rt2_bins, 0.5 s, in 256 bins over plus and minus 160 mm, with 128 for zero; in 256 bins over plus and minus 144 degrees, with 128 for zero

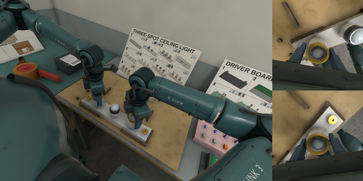R 353 -96 76, 0 0 -100, -59 -81 0, 59. L 354 94 78, 0 0 -100, -60 -80 0, 61. Base. Camera 87 -194 512, 66 28 -70, 49 -86 13

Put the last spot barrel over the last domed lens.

0 131 128 148 128 128 129 115 128 131 150 128 128 128 114 128 128 128
